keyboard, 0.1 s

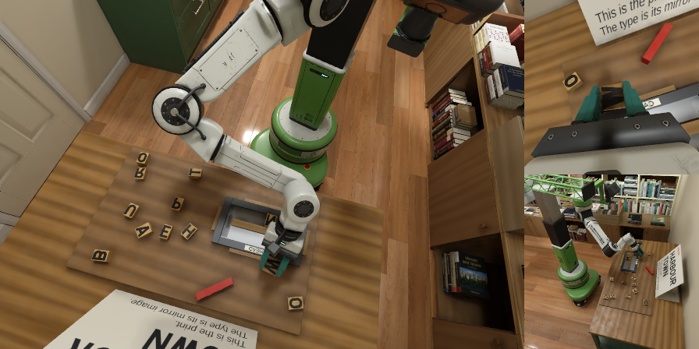R 66 707 43, -25 76 -60, -91 2 40, 41. Base. Camera 794, 5 91 41, 100 -6 0

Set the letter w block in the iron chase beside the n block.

> a2 r2 w7 i1 e4 l1 x10
